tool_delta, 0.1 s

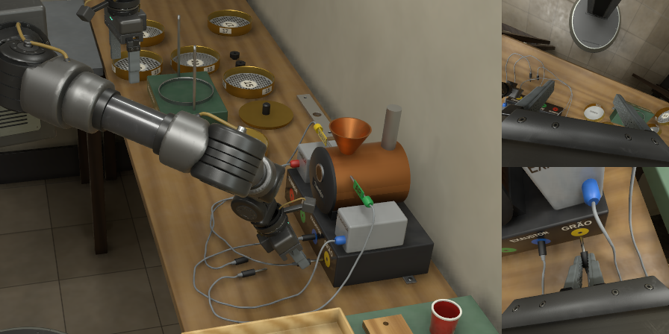R 161 1110 1366, 53 84 15, 27 0 -96, 12. L -224 780 1576, 0 100 0, -43 0 90, 110. Camera 1159, 3 54 84, 100 -5 0

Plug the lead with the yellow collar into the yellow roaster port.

R502500501500500500488 L500500500
